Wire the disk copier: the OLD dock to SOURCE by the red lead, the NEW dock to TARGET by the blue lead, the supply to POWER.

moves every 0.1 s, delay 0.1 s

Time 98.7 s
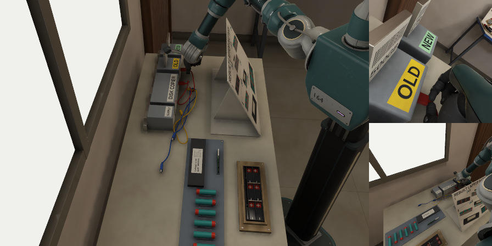C545 R502745578493599507514494599000t516537606i519552608m507545562r490543556l478542551e546628551

hold
R501499499500500500500 B500500500
hold
hold
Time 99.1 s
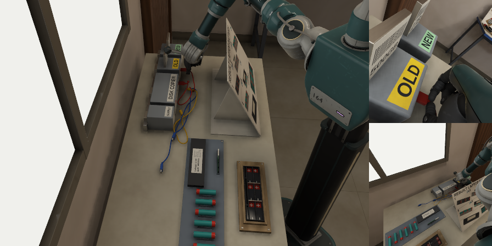C545 R502745578493599507514494599000t516537606i519551608m507545562r490543556l478542551e546628551

hold
Rt503512493
Rt503509495i502492494m500500502r500499501l501499501
Rt502502499i500502498m500497504r500498503l501498503
Rt501495500i499510500m500499509r500496506l501497505
Rt501494500i499511500m500500509r500498507l500498506
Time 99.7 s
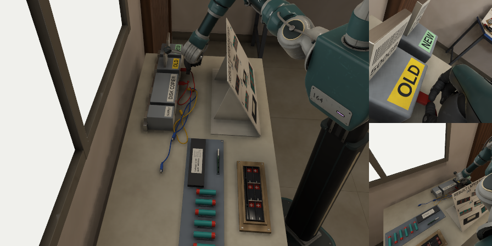C545 R503745578493599507514494599000t517536606i519554607m507543565r490542558l479540553e546628551

Rt501493501i499509501
Rt500497500i499504500r500501503l500500503
Ri500501500m499500502r500500502
R501499499t500501500i500499500
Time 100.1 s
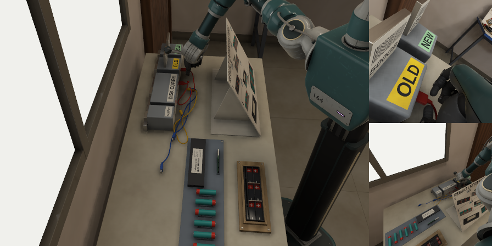C545 R503745578493599507514494599009t518530607i518564608m507544573r490540565l479539559e546628551

R503493497500502500500m500500501
R506485494500505500500t500501500
R506482487499511500500
R505483481498518501500
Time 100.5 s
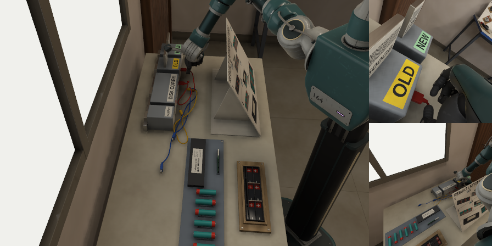C545 R505740576493600507521494598008t518531606i518563608m506544574r490540566l479539559e548626552

R503489474497523501500
R503493469497526501500
R503498466497528501500
R503500466497529501500
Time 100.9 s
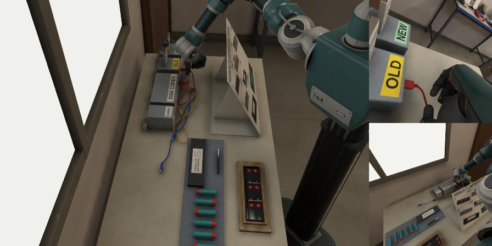C545 R506737564493600505554499584007t517531606i518563608m506544574r490540566l479539559e547627552

R503502467497529501500
R502502468497528502500
R503502467497527500500
R504500466497527498500
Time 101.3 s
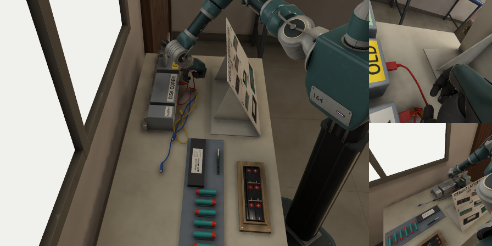C545 R507738551494600504583503556007t517531606i518563608m506544574r490540566l479539559e543631550

R504500464497527497500
R504500464497528497500
R504503466498527498500
R504507471498524498500
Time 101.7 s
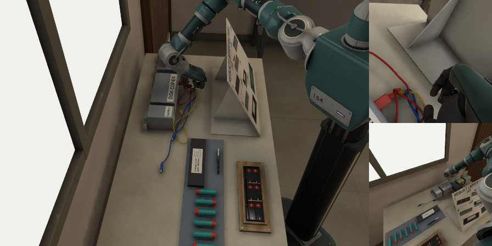C545 R509738536499600501598501520007t517531606i518563608m506544574r490540566l479539559e539634548

R504510479499517498500
R503511488499510499500
R502508494499505500500
hold
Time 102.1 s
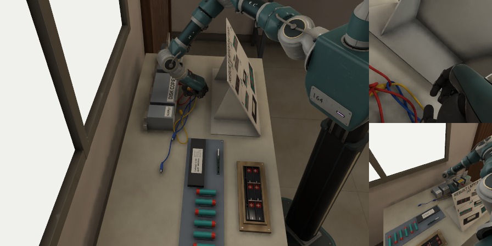C545 R510743530500600500600500502007t517531606i518563608m506544574r490540566l479539559e536637547

hold
hold
hold
R502505499500493500500
R502510498500486500500
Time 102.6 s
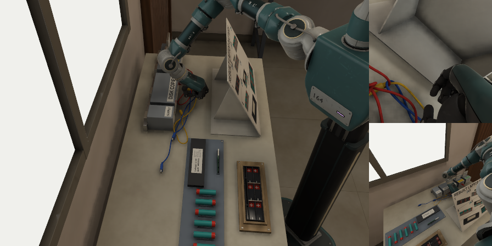C545 R510743530500600500600500503007t517531606i518563608m506544574r490540566l479539559e536637546

R502512498500485500500
R502511499500488501500
R502511499500491501500
R502510499500493500500
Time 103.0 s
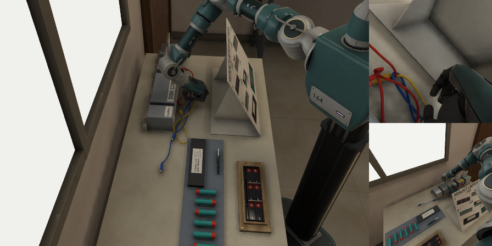C545 R510748530500600500598500522007t517531606i518563608m506544574r490540566l479539559e533640545

R502508499501495500500
R502507499501497500500
R501506500500498500500
R501505500
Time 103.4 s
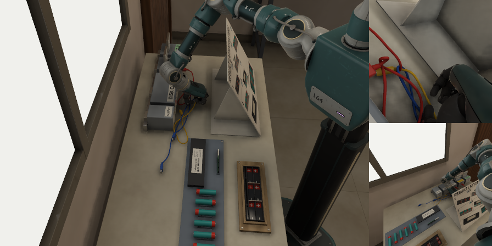C545 R511752530500600500596500528007t517531606i518563608m506544574r490540566l479539559e531642543

hold
hold
hold
Rt500504500i501495500
hold
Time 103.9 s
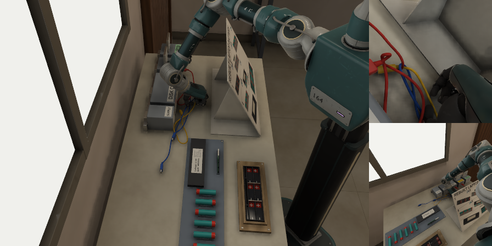C545 R511753530500600500596500529007t517531606i518563608m506544574r490540566l479539559e531642543

Ri500495500
Rt500502500i500495500
Rt500502500i500495500
Rt500502500i501495500
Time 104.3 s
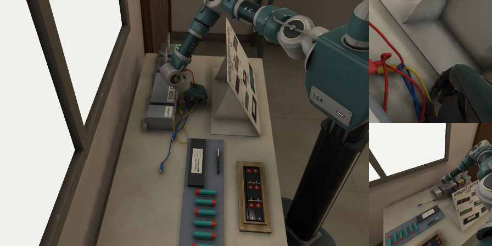C545 R511753530500600500596500528000t517535607i518556608m506544574r490540566l479539559e531642543

Rt500503500i501495499
Rt500503500i501495499
Rt500504499i500495498
Rt500505499
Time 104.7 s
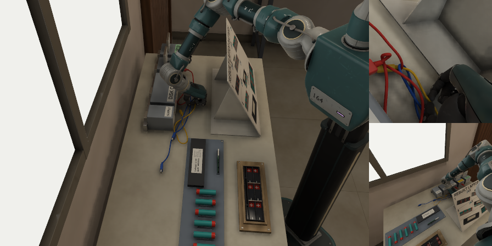C545 R511753530500600500596500528000t517537607i519552609m506544574r490540566l479539559e531642543

Rt500502499i500498499
Rt501504497i501496497m500500499r500500499
Rt501507495i501493495m500500497r500500497l501500498
Rt502509495i502492495
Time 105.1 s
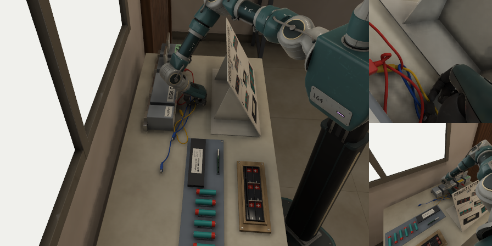C545 R511753530500600500596500528000t517537607i519551608m507544573r490540565l479539559e531642543

Rt501508496m500500497r500500497l501500497
R501496500m500500497r500500497
R501495500m500500497r500500497l501500497
Rm500500497r500500497
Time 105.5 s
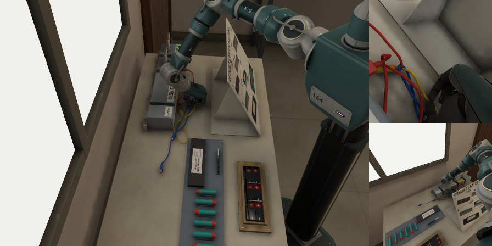C545 R511752530500600500596500528000t517538607i519551608m507544569r491540561l480539555e532641543

Rm500500497r500500497l500500498
Rm500500497l500501498
Rm500500497r499501498
Rm500500497l500501499
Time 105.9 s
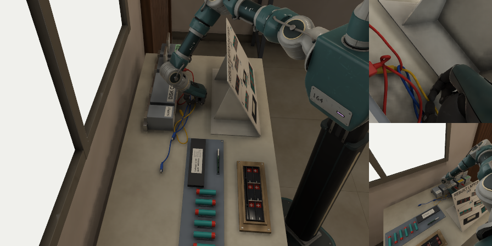C545 R511752530500600500596500528000t517538607i519551608m507544565r490540558l479540553e532641543

R501499498l500501499
R503499496500501500500m500501498r500501499
R504498494500502500500l500501499
R504498494500503500500r500502499
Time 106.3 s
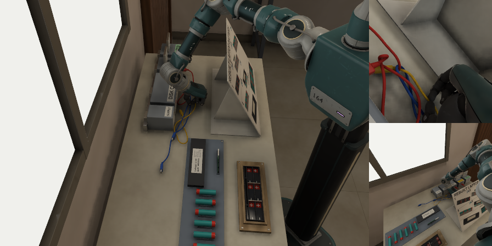C545 R511751529500600500596500527000t517538607i519551608m507545563r490541557l479541552e532641544

R504498494
R504499495500502500500
R504499495500502500500r500501499
R504498495500503500500
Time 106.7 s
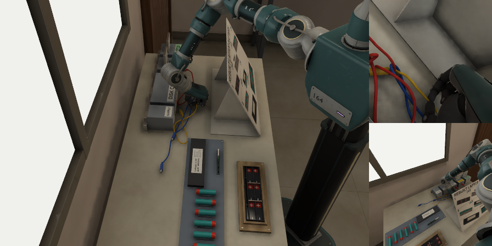C545 R512751527501600500597499524000t517538607i519551608m507545563r490542556l478541551e532641544

R504498494
R504498494500502500500
R504499494500502500500
R504499495500502500500
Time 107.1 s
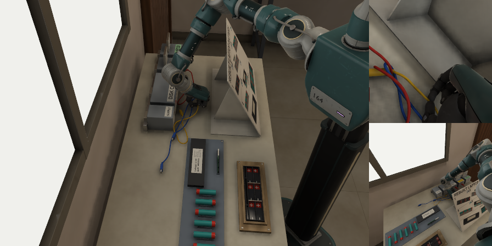C545 R513750525501600500598499521000t517538607i519551608m507545563r490543556l478541551e532641544

R504499494500502500500
R503499494500502500500
R502499493500502500500
R501499493500502500500
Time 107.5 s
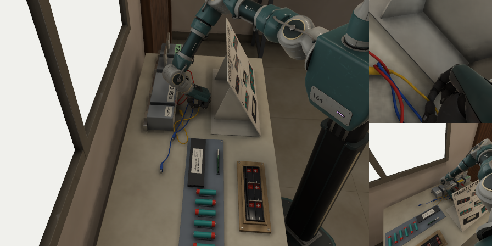C545 R514750522501600500598499518000t517538607i519551608m507545563r490543556l478541551e532641544

R501499493
R501500493500502500500
R501500493
R501499493500502501500
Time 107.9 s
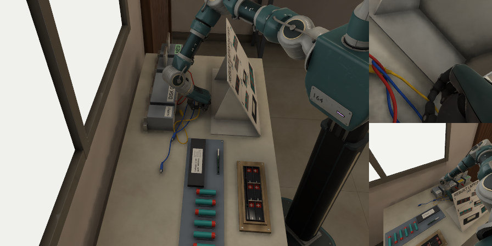C545 R515750520501600500599499516000t517538607i519551608m507545563r490543556l478541551e531642543

R502499493
R502499493500502500500
R502500493
R501500493500502500500
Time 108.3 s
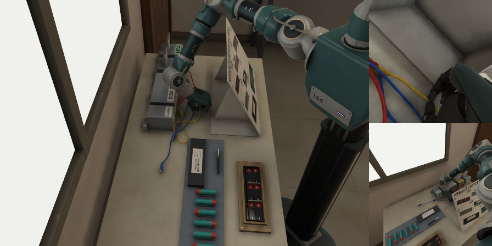C545 R515750517501600500599499513000t517538607i519551608m507545563r490543556l478541551e531642543

R501500493
R501499493500502500500
hold
hold
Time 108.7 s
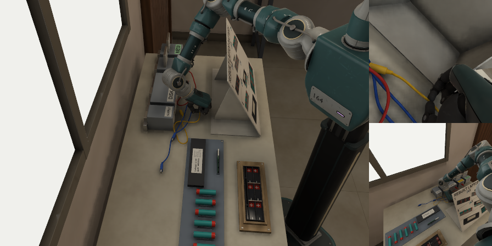C545 R515750515501600500599499511000t517538607i519551608m507545563r490543556l478541551e531642543

hold
hold
hold
R502500500
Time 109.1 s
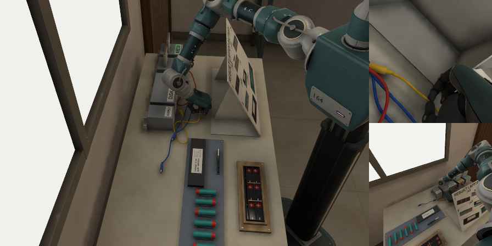C545 R515750515501600500599499511000t517538607i519551608m507545563r490543556l478541551e531642543

hold
hold
hold
R501498492
R501498483
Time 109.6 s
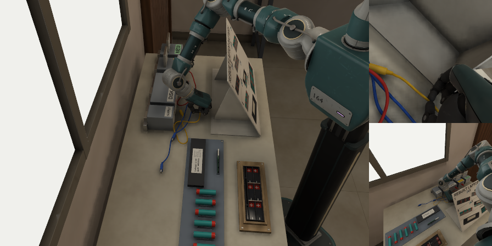C545 R515750515501600500599499511000t517538607i519551608m507545563r490543556l478541551e531642543

R500498476
R500498474
R500499473
R500499473
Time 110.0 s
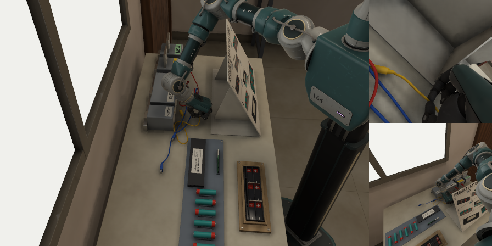C545 R515750507501600500599499511000t517538607i519551608m507545563r490543556l478541551e528644541

R500500473e488505490
R501500473
R500500473
R502501475
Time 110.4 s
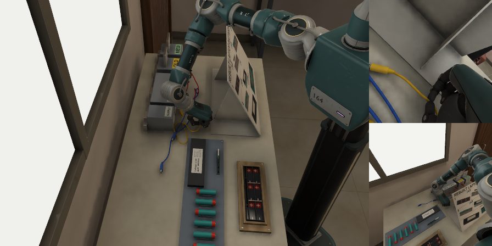C545 R515750494501600500599499511000t517538607i519551608m507545563r490543556l478541551e523648535

R501500478
R501500482
R501500490t501505497i501497497m500499503r500499502l500500501
Rt500499499i499505499m500498507r500498506l500499503
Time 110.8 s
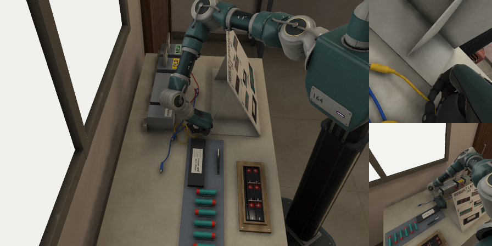C545 R515750486501600500599499511000t517538607i519551608m507545563r490543556l478541551e520650532

Rt500494500i498511500m499500508r500497507l501498507
Rt500493501i498511501m499501507r500499507l500499504
Rt500494501m500500505
Rt500498500i500502500r500500502l500500502
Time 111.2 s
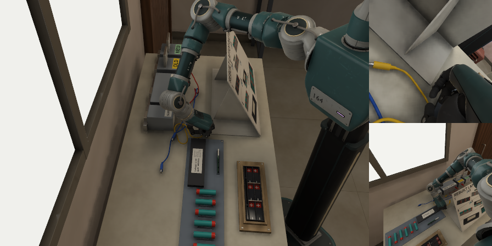C545 R515750486501600500599499511006t517532607i518562608m506544572r490540564l478540557e520650532

Rr500500502
R501498500m500500501
R501491500l500500501
R501482499
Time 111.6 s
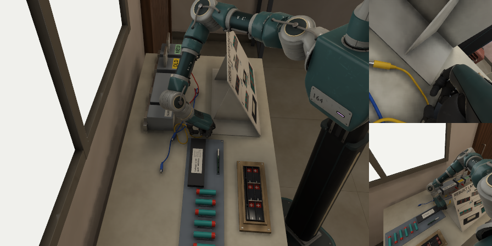C545 R515749486501600500599499511007t517531606i518563608m506543574r490540566l478540559e520650533

R501476499
R501476499
R501484500
hold
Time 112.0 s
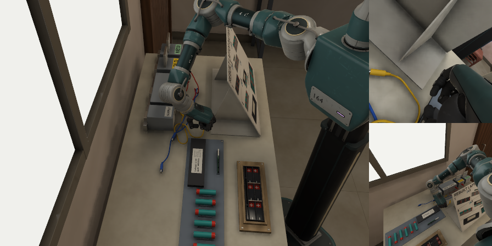C545 R515740486501600499599499511007t517531606i518563608m506543574r490540566l478540559e523647536

R501499500
hold
hold
Rt501497504i499504506m499500504
Rt501486514i499516515m499504521
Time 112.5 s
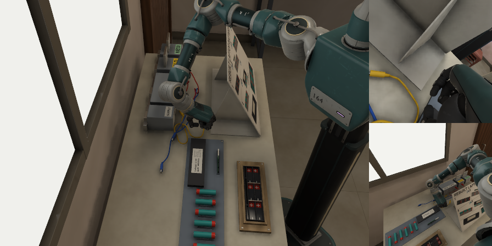C545 R515740486501600500599499511008t517531607i518563608m506543575r490540566l478540559e523647536

Rt500473518i501531517m498527543
Rt500464511i503535508m499552544
Rt498471502i505521501m500555526
Rt497484498i506511498m502534506
